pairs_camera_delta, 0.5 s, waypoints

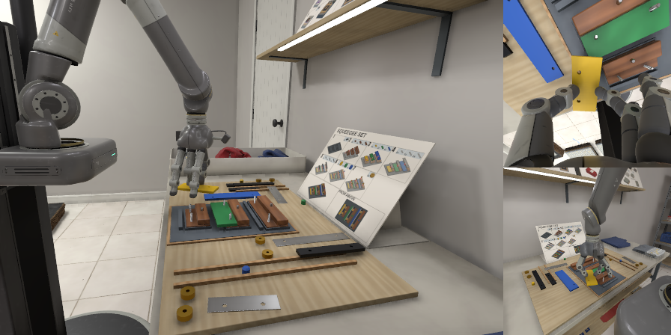R -169 41 840, -4 97 24, -22 23 -95, 27, tips 0 -26 176, 30 97 176, 0 24 178, -30 95 176. Base. Camera 341, 4 -97 -23

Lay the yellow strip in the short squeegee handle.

position x=-8 y=+17 z=-72 rotation rx=-2.0 ry=+39.4 rz=+9.3 grip=-15 thumb thumb_x=+0 thumb_y=+7 thumb_z=-3 index index_x=+0 index_y=+0 index_z=+0 middle middle_x=+0 middle_y=-13 middle_z=-4 ring ring_x=+0 ring_y=+0 ring_z=+0 | base forward=+0 left=+0 turn_left=+0.0
